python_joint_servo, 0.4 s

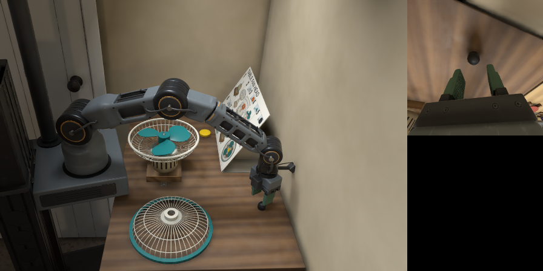R joints 25 62 60 0 58 -39, 603 -252 65, 0 -1 -100, 25 -97 1, 46. Torso joints 543. Base. Camera 96 -1012 901, 29 77 -56, 95 -32 5
arm.servo_j([0.433, 1.087, 1.042, -0.006, 1.011, -0.678])
arm.gripper.move(0.046)
torso.move(0.543)
base.move(0.000, 0.000, 0.000)

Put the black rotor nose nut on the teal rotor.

arm.servo_j([0.426, 1.128, 1.002, -0.006, 1.011, -0.674])
